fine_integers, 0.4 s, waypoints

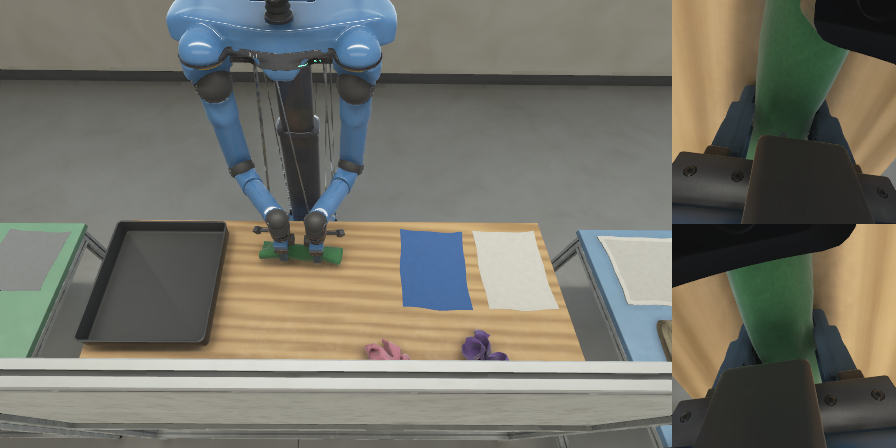R 364 -35 27, 0 0 -100, 100 0 0, 51. L 369 92 26, -1 0 -100, -100 1 1, 51. Base. Camera 1033 160 1278, -54 0 -84, -1 100 1
36431,-3542,2689,22237,22187,25,5095,36934,9220,2570,22048,-22319,-97,5096,0,0,0

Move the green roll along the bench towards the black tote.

36419,-3442,2734,22222,22172,6,4815,36897,9286,2612,22046,-22321,-81,4890,269,-680,-1
